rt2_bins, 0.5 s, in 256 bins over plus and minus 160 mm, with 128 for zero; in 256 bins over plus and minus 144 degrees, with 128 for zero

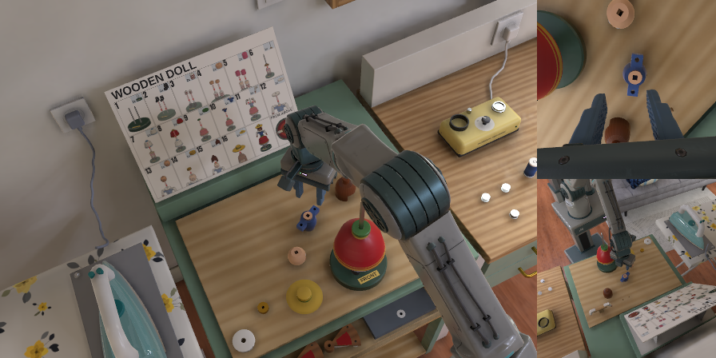R 602 -37 165, -4 5 -100, 90 43 -1, 40. Camera 71 355 1201, 50 -28 -82, -60 -79 -10

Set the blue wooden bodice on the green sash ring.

0 136 128 82 126 127 121 161
